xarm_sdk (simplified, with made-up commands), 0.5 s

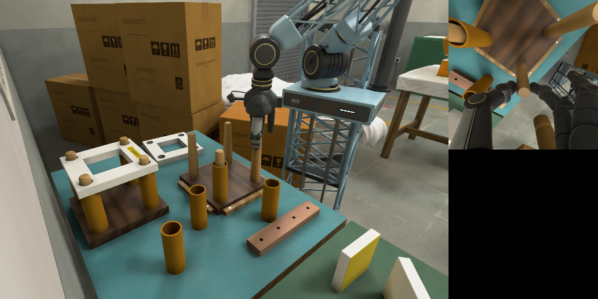R 500 -38 1076, -5 -3 -100, -93 -37 6, 22, tips 0 -24 175, 30 95 176, 0 22 178, -30 95 176. Base. Camera 1185 343 1453, -70 -53 -47, -60 80 0
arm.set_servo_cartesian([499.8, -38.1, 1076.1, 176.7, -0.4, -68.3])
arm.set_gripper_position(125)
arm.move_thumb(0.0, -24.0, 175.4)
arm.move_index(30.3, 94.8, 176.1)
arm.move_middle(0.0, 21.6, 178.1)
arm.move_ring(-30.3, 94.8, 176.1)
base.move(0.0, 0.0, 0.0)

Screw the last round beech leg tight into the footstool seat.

arm.set_servo_cartesian([500.3, -37.8, 1076.0, 176.8, -0.1, -86.5])
arm.set_gripper_position(126)
arm.move_thumb(0.0, -24.8, 175.4)
arm.move_index(30.3, 95.1, 176.0)
arm.move_middle(0.0, 22.0, 178.2)
arm.move_ring(-30.3, 95.3, 175.9)
base.move(-0.1, 0.0, 0.0)
